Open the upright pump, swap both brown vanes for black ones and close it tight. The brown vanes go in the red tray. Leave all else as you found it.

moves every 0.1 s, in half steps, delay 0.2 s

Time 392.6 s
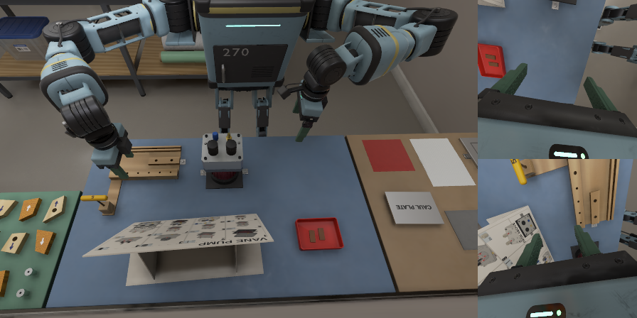C558 R418658332502600500498500600060e384605401 L549647366491600499504501600104e621590397

R421550455 L567486513
R442542466 L549490509e531500537
R465528477 L531494506
R484514488 L518496504
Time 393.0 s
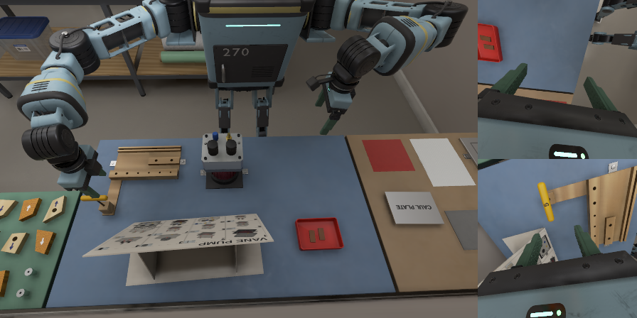C558 R398667321501600501497499600060e386609398 L565643370490600499504501600104e635592410

R495506493
R498502498 L502500500
hold
hold
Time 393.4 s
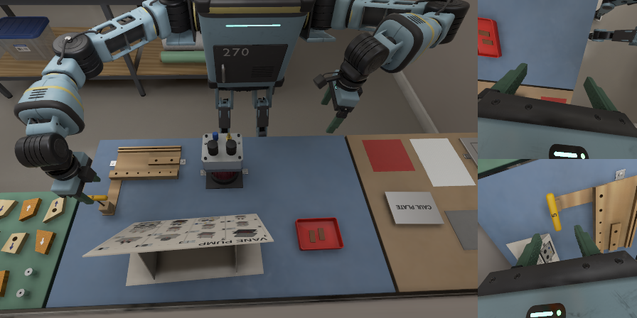C558 R394670319500600500497500600060e388611396 L569642371491600499505501600104e638592413

hold
R492514499500500500472
R482530498
R472550496
R468562498
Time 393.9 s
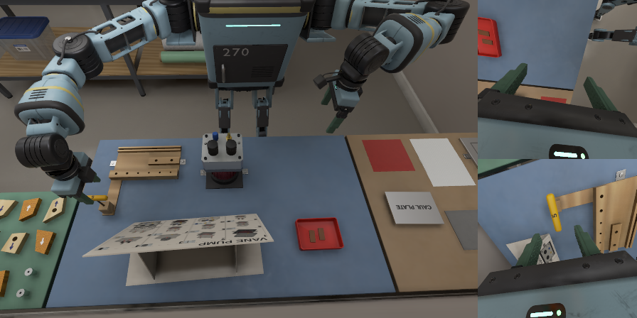C558 R394671319500600500497500600055e388612396 L569642371491600500504501600104e638592413

R476564499498500502500
R490558499e507518495
R498546498e509512493
R500532500
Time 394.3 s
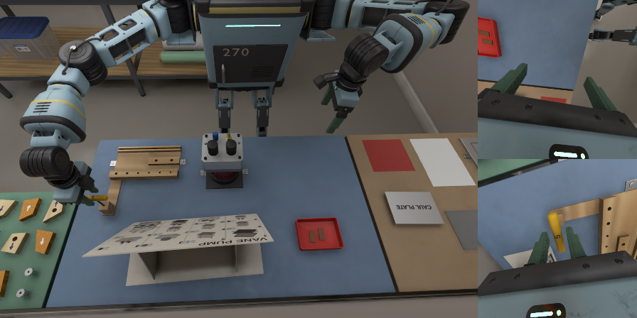C558 R388683318500600500497500600032e389617395 L569643371491600500504501600104e638592413

R498520502
R498508500500500500500
hold
hold
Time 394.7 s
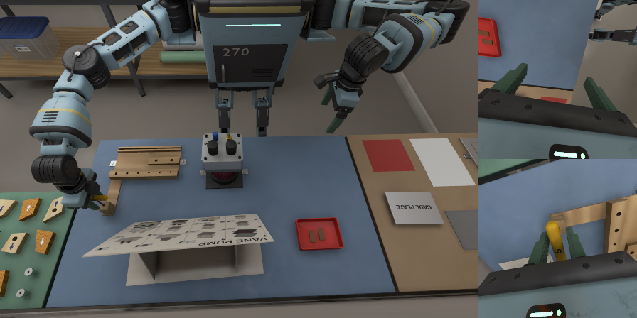C558 R388691318500600499497501600032e391619394 L569643371491600500504501600104e638592413

hold
R500500500500500500468
hold
hold
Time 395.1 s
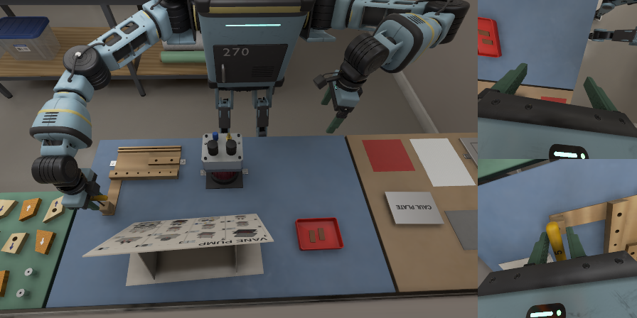C558 R388691318500600500497500600032e391620394 L569643371491600500504501600104e638592413

hold
R500488500
R500470500
R500450500
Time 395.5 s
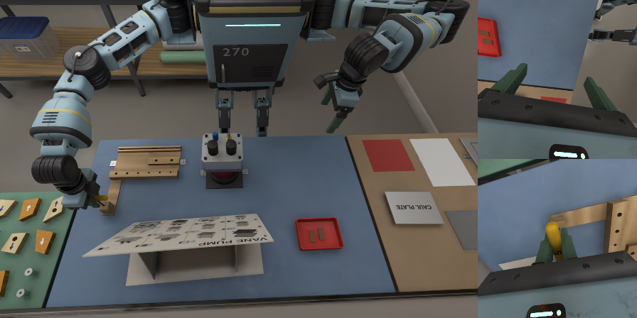C558 R388691318500600500497500600015e391620394 L569643371491600500504501600104e638592413

R500438500
R502428500
R504416503
R517406510
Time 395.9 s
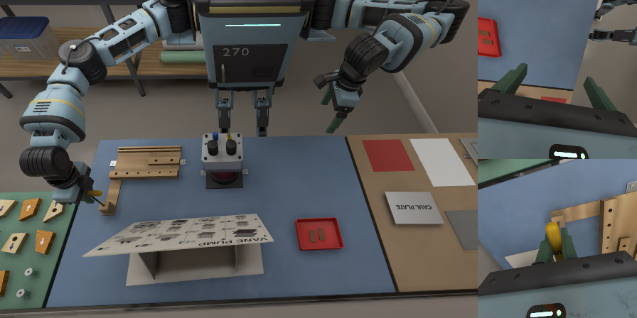C558 R388678318500600499497501600015e389614395 L569642371491600500504501600104e638592413

R539406523e481456520
R564410537
R584418548
R594426553
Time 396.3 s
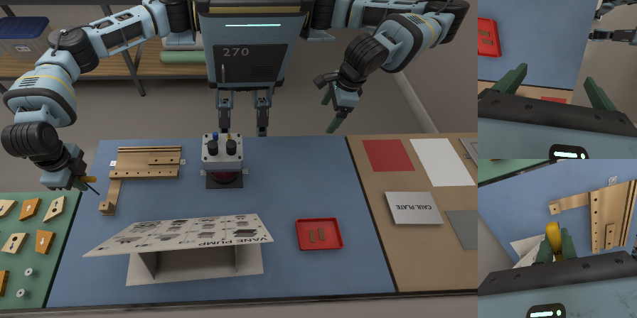C558 R395658323499600499497501600015e385606400 L569642371491600500504501600104e638591413

R597428556502498498500
R599432556502490498500e499470506
R603436556502476500500
R607446559502458500500
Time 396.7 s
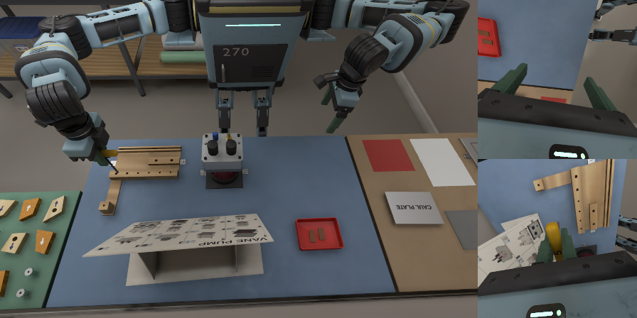C558 R416642334500600499494501600015e383600403 L569643371491600500504501600104e638592413

R611456561502438498500
R609468559502418498500
R607480559502402500500e526484475
R600492554502392500500e528486474
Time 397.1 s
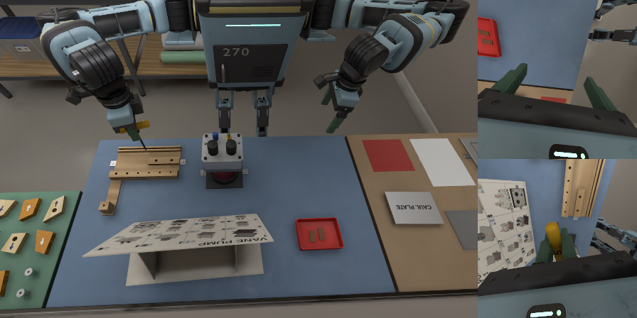C558 R436633345499600499460500592015e385597402 L569643371491600500504501600104e638592413

R590498549502390500500e530492472
R585502546502390500500e532496470
R581506545502390500500
R575508540502396500500
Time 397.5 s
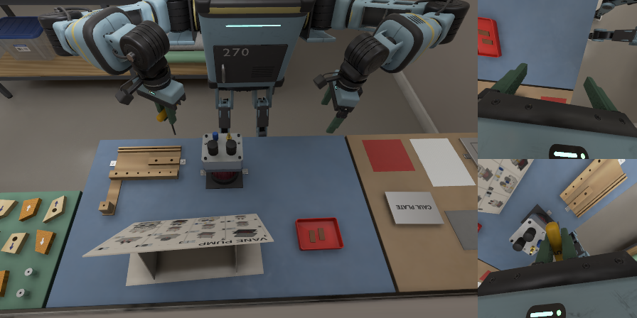C558 R456631357499600499407499537015e391594396 L569642371491600499504501600104e638592413

R568504537500406500500
R555502530500426500500
R537502521502448500500e524498483
R523502511502470498500e513496492
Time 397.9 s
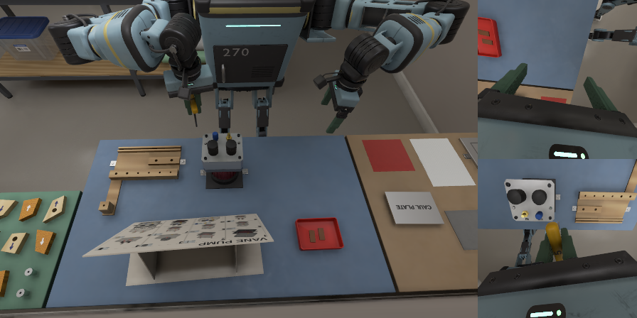C558 R471632365499600499406499465015e399595389 L569643371491600500504501600104e638592413

R509500505500486498500
R502500502
hold
hold
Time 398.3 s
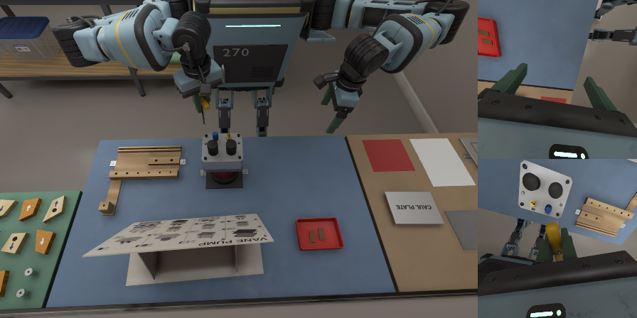C558 R475633368500600500415500447015e402595386 L569643371491600500504501600104e638592413

R498524502
R497546504
R497552504
R497542504
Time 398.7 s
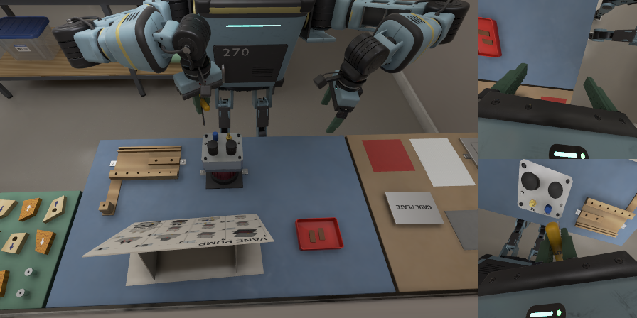C558 R475637368500600500415500447015e401597387 L569643371491600500504501600104e638592413

R498526502
R498512500
R500504500
R500502500502500500500
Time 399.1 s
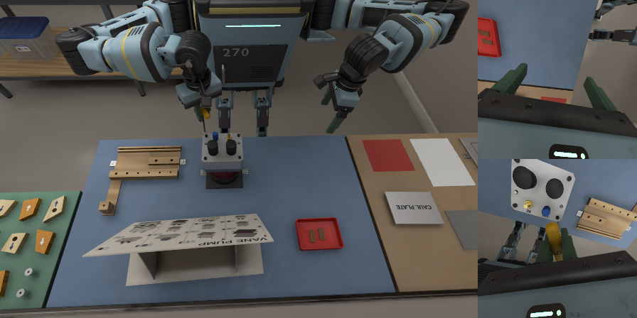C558 R475643369500600500415500447015e400601387 L569642371491600500504501600104e638592413

R500500500
hold
R500500500
R503506496498506500500
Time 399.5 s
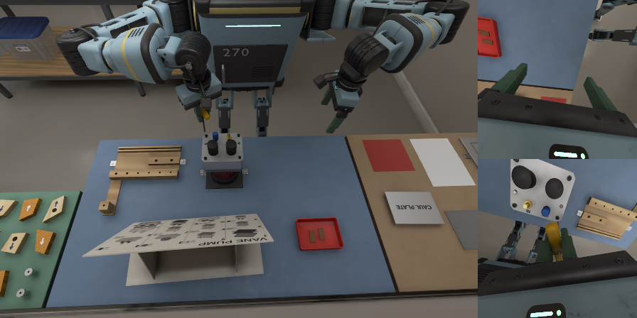C558 R475644369500600500415500447015e400601387 L569643371491600500504501600104e638592413

R505514491498512500500
R505514493500514500500
R503510496500516500500
R500508500500520500500
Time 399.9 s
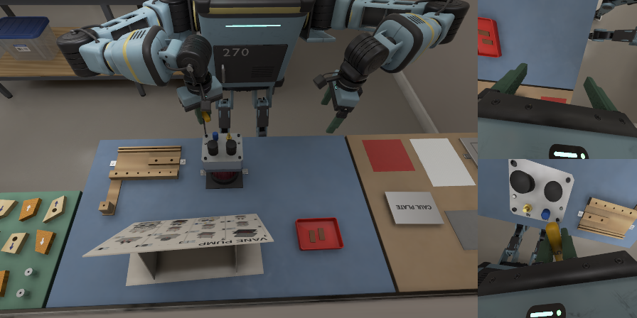C558 R475646367500600500412500453015e401602386 L569643371491600500504501600104e638592413

R498510500500526500500e500496502
R498508500500540500500e495494503
R498506500500556500500e498498502
R496508499500572500500
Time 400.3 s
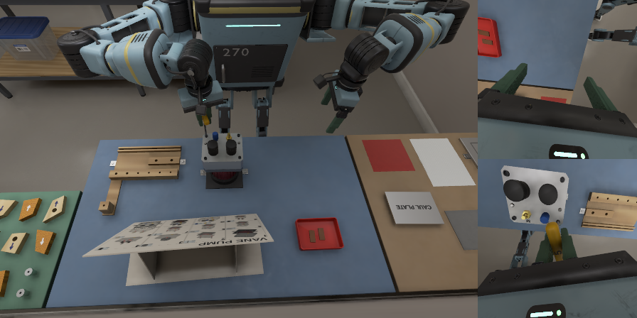C558 R475647367500600500405500468015e401602386 L569642371491600499504501600104e638592413

R496508499500584500500
R496506501500588498500e495492505
R496502501500590498500
R496502501500590500500
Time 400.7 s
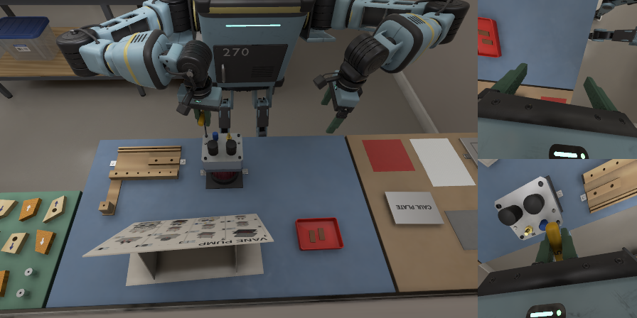C558 R475648367500600500402500522015e400602386 L569643371491600500504501600104e638592413

R498502502500588500500
R498502502500568500500
R500502502500546500500e498492502
R500502502500536500500
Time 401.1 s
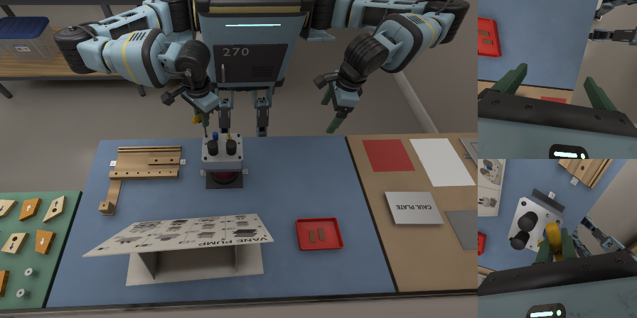C558 R474648367500600500433500574015e400600387 L569643371491600500504501600104e638592413

R500500500500488500500
hold
hold
hold
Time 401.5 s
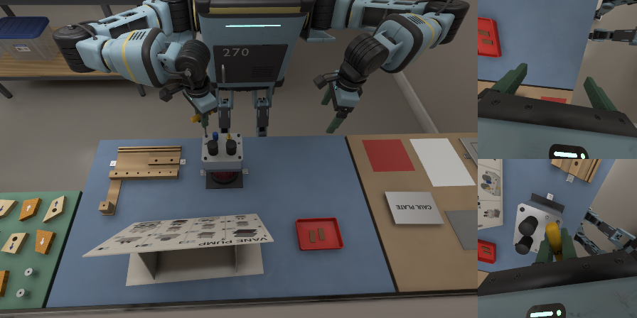C558 R474648367500600500438500578015e399599388 L569643371491600500504501600104e638592413

hold
R500498500
R500494500
R500486500
R500478500
R500468500500498500500
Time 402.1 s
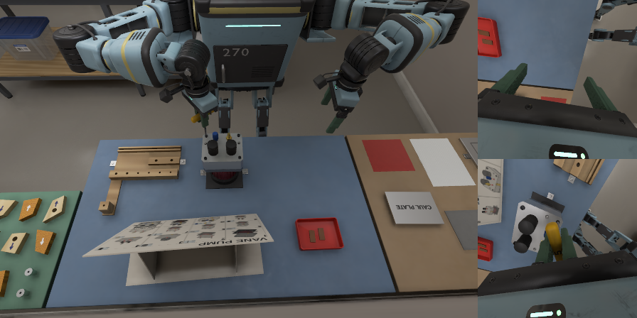C558 R474648367500600500437500578015e399599388 L569642371491600500504501600104e638592413

R502460500500494500500
R505448497500488500500
R509442493502480500500
R523456483502464500500
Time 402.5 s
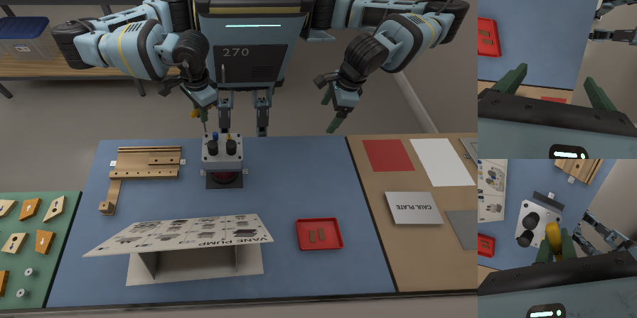C558 R474641367500600500436500577015e400597388 L569642371491600500504501600104e638592413

R540478473500448500500
R558492459500428502500
R571498451500412502500e574500464
R578500446500404500500e581502465
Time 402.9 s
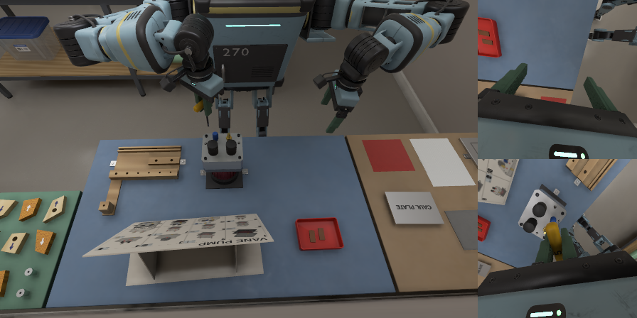C558 R478632364500600500418500558015e406594385 L569642371491600500504501600104e638592413

R576500448498406500500e581502471
R565508454498416500500e572508475
R553512463498428500500e557508483
R533532476500446500500
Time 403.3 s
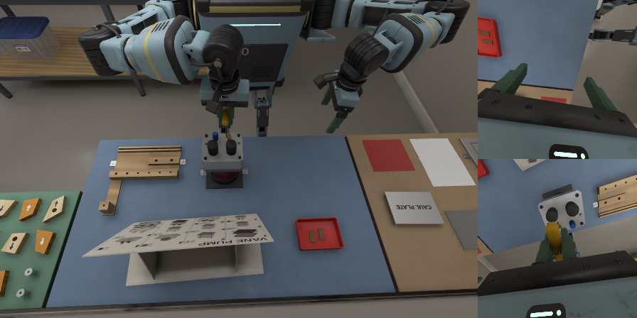C558 R494632353499600501400500494015e423594377 L569643371491600500504501600104e638591413

R516548486500460500500
R505550495500474498500
R500538498500486498500
R500520500500492500500
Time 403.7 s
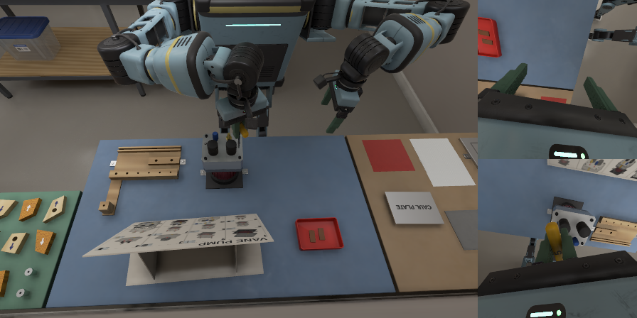C558 R502640348499600500413500451015e431600374 L569643371491600500504501600104e638591413

R500508500
hold
hold
hold
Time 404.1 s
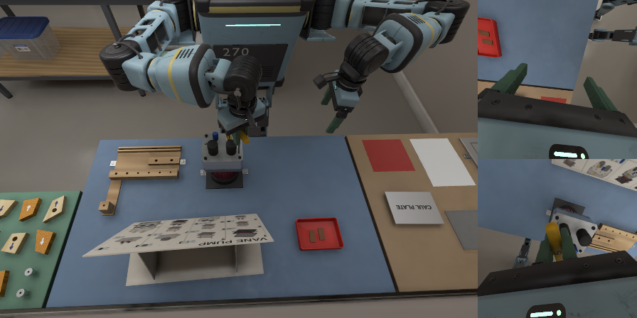C558 R502644347500600500415500447015e431601374 L569642371491600499504501600104e638591413

R502512498498506500500
R507522495498512500500
R505520495500514498500
R501512496500516498500
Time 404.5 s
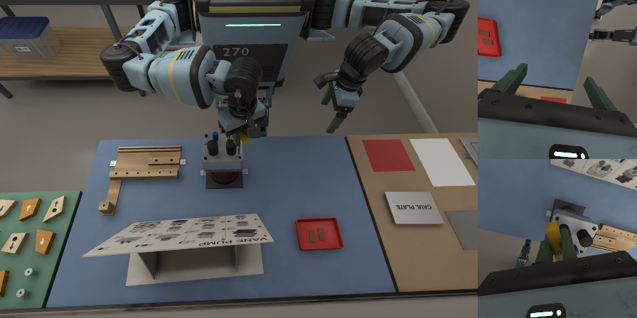C558 R503645347500600500414500449015e431602374 L569642371491600500504501600104e638591413

R498510500500520500500
R498510500500526500500
R498512500500540500500e498498500
R498514500500556500500e498498500
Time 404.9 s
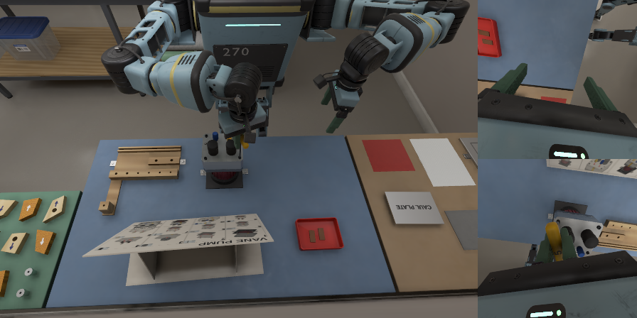C558 R503647347501600499408501461015e431603374 L569642371491600499504501600104e638591413

R496514499500572500500e498500500
R496516499502584500500e498504500
R496516499502590500500e498504500
R496516501502592500500e496504501
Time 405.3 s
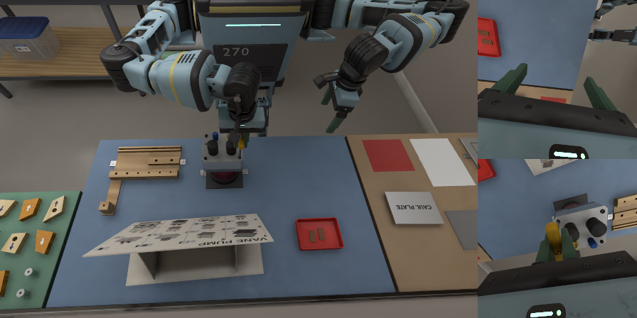C558 R503647346501600499400501505015e431602374 L569643371491600500504501600104e638592413

R495516503500592500500e494502501
R495516503500590500500e494502501
R495516503502590498500e496504499
R497516504502590498500e498502500
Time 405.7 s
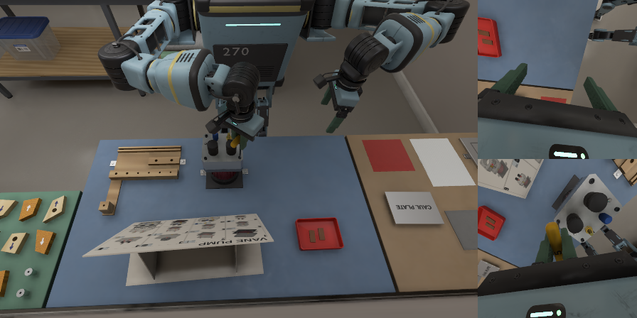C558 R502647347501600499430502572015e430601374 L569643371491600500504501600104e638592413

R497516504502590500500
R499516504502590500500
R499514504502592500500
R499514504502592498500e496498501
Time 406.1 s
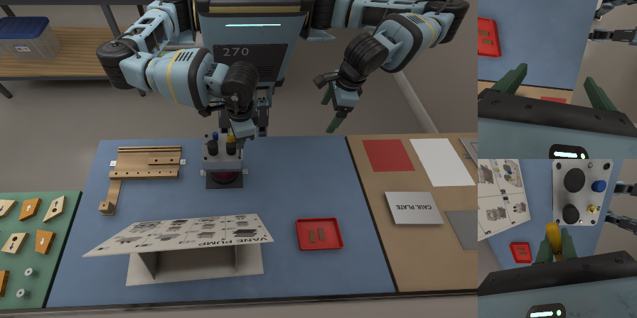C558 R502647347501600499489501599015e429601374 L569643371491600500504501600104e638592413

R499514504502590498500
R501512504500590498500
R501506504500590500500
R502506502500592500500e502494500
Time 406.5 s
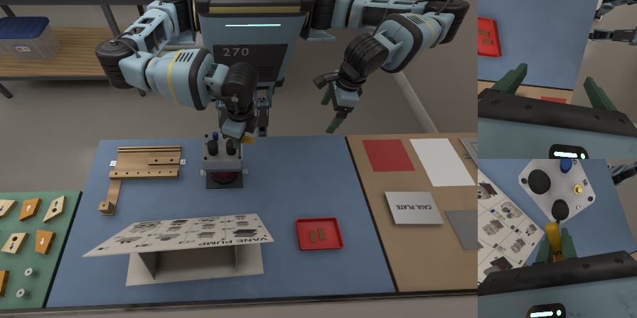C558 R501648348501600499545500589015e429600374 L569643371491600500504501600104e638592413

R502506502502594498500
R502506502500590498500
R500500500500488500500
hold
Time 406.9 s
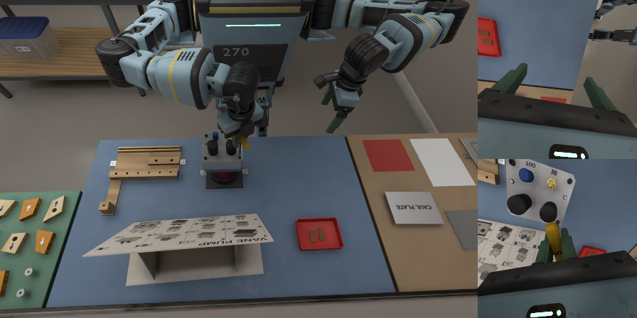C558 R502648349501600500590500544015e429599374 L569642371491600500504501600104e638592413

hold
hold
hold
R500498500500506500500
R500494500500514502500
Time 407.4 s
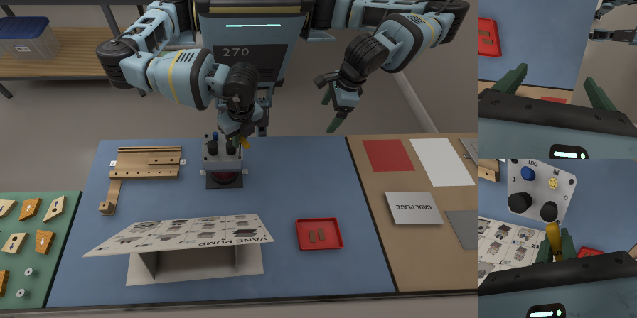C558 R502648348500600500584500554015e429600374 L569642371491600499504501600104e638592413

R500486502500512502500e502484502
R500480502500502500500
R498476500500488500500
R498478500500474500500
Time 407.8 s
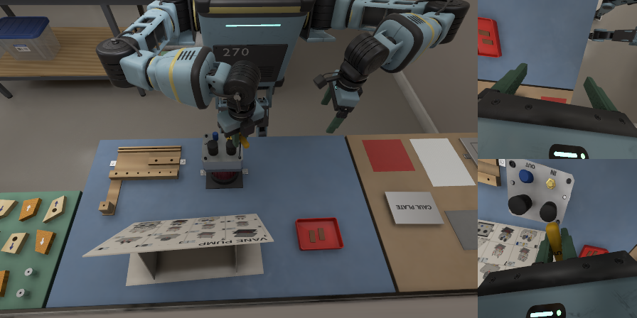C558 R502647349500600500587501548015e430598374 L569642371491600499504501600104e638592413

R499482506500456500500
R500488512500438500500
R499492520500418502500
R498496526502404502500e494500501
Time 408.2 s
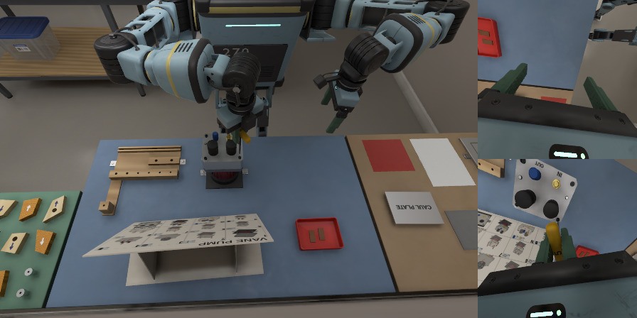C558 R502642349500600499573500569015e429597375 L569642371491600500504501600104e638592413

R500500528502396502500e494502501
R500500528502392502500e494506501
R500500530502392502500e492508501
R500500530500390502500e492510501
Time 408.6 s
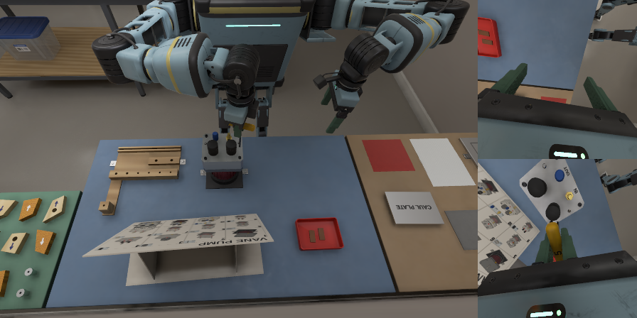C558 R502641354500600500520501598015e428597375 L569642371491600500504501600104e638592413

R498502530502392500500e494512499
R498500528502390500500e494510499
R498502528502390502500e496510499
R500500530500390502500e498508500
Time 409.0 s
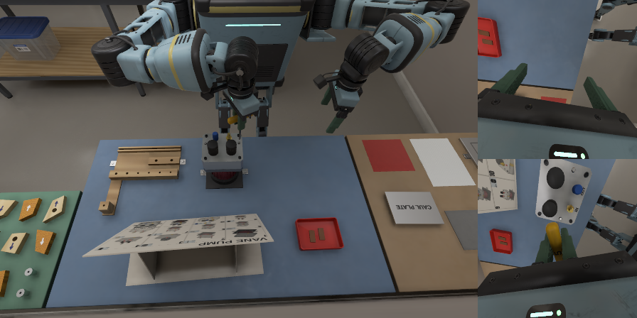C558 R501641360500600499443500582015e427599375 L569642371491600499504501600104e638591413

R500500528500392500500e498508500
R500506526502394500500e494492503
R499508520502402502500e494488503
R498510514500414502500e496500501
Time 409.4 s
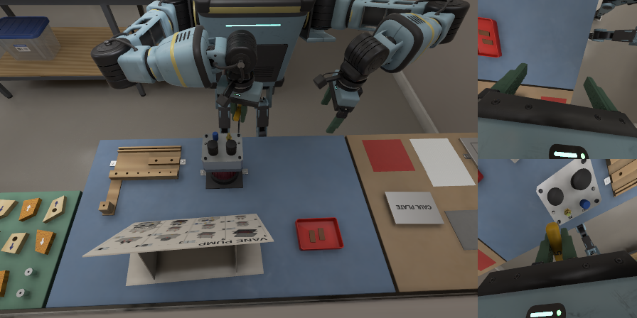C558 R501641367500600500400500506015e425600375 L569643371491600500504501600104e638592413

R499516508500436500500e498514498
R500510502500458500500e498508500
R500508500502478500500
R500502500500492500500
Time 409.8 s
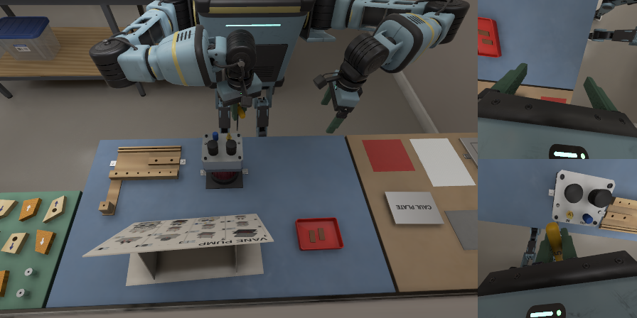C558 R501643370500600499411500455015e425601375 L569642371491600499504501600104e638592413

R500502500500498500500
hold
hold
hold
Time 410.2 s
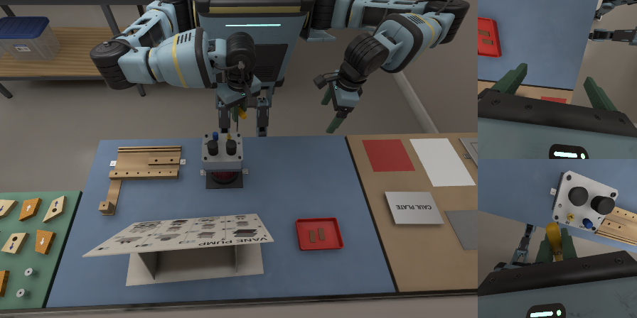C558 R501644370500600500416500446015e425601375 L569643371491600500504501600104e638592413

R507508493500506500500
R510514487500512500500
R507514491500514500500
R503510496500514500500
R500508500500520500500
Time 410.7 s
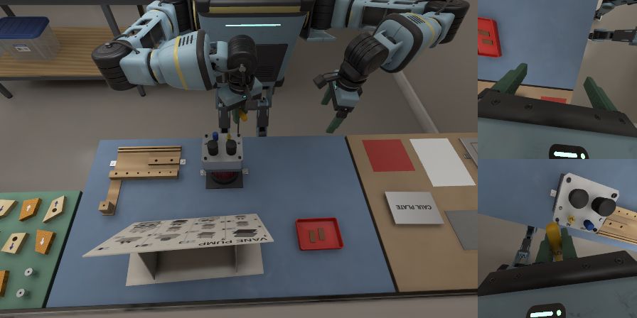C558 R502646369500600500414500450015e426602375 L569642371491600500504501600104e638592413

R498508500500528498500
R498510500500542498500
R498512500500556500500
R496512499500570500500e496496501
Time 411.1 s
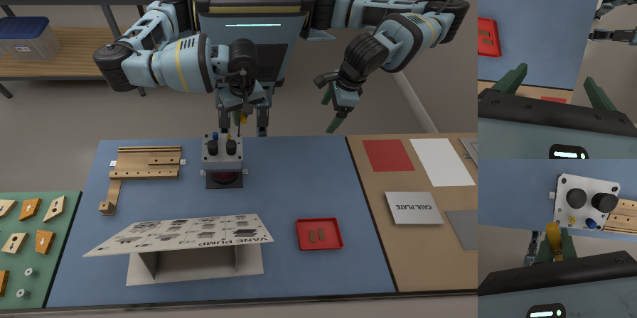C558 R502647368500600500407500463015e426603375 L569642371491600499504501600104e638591413

R496512499500582500500e494494501
R494512499500590500500e494496501
R494512501500590500500e494498501
R494512501500592500500e494498503
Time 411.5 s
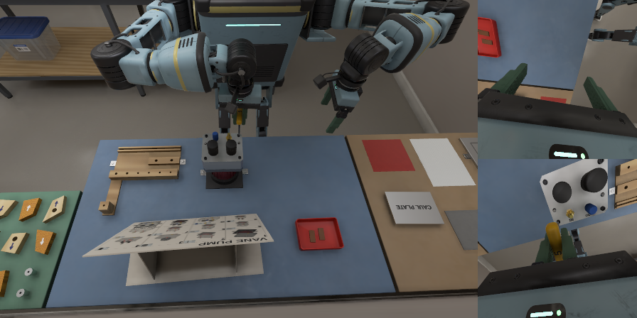C558 R502647368500600500401501512015e425601375 L569643371491600500504501600104e638592413

R496506501500592500500e495494503
R496506501500592500500
R495506503500588500500
R497506504500570500500
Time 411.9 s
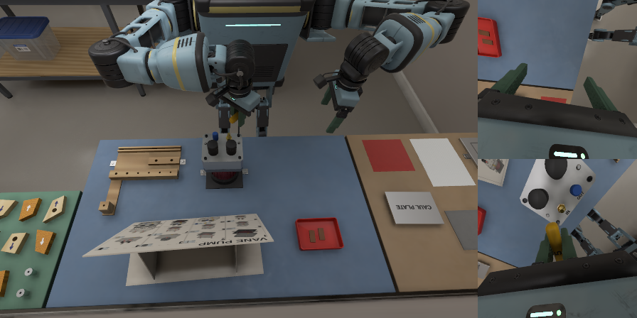C558 R501648369500600500429500570015e424600376 L569642371491600499504501600104e638591413

R500500498500482500500
hold
hold
hold
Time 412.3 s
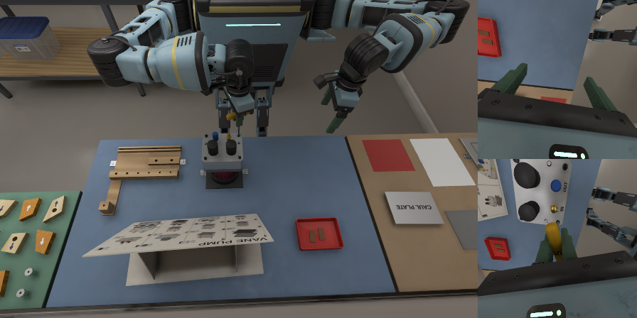C558 R501648369500600500454500589015e424600376 L569643371491600500504501600104e638591413

hold
R500498500500506500500
R500494500498510500500
R500486500
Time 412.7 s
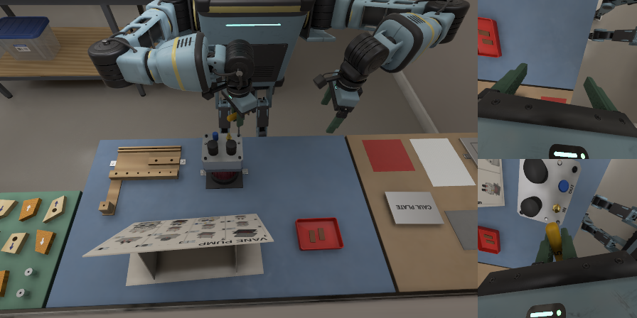C558 R501648369500600500447500585015e424601376 L569642371491600499504501600104e638591413

R500478500
R500468500500498500500e504478503
R500458500502492500500e501472504
R497448495502484500500
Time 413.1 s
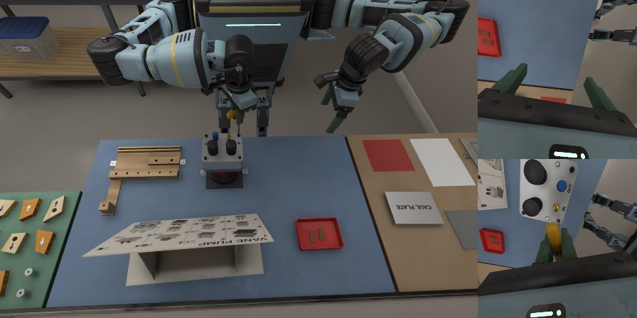C558 R501645369500600499451501587015e424599376 L569642371491600500504501600104e638591413

R491444493500474500500
R476460481500458502500
R462480469500440502500
R451496457502424500500
